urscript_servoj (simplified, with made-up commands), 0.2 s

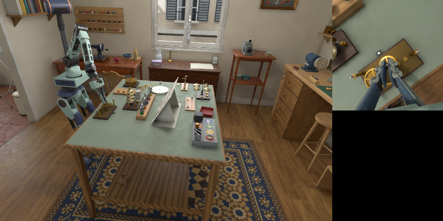R joints 18 32 -27 113 53 26 -64, 472 -326 119, 35 -14 -93, -36 -93 0, 7. Torso joints 420. Base. Camera 1183 -1716 890, -12 86 -50, 99 15 2
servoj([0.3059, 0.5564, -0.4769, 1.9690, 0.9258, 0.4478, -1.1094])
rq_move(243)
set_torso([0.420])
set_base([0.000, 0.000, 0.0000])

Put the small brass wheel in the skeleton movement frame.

servoj([0.3132, 0.5643, -0.4652, 1.9722, 0.9399, 0.4339, -1.1149])
rq_move(255)
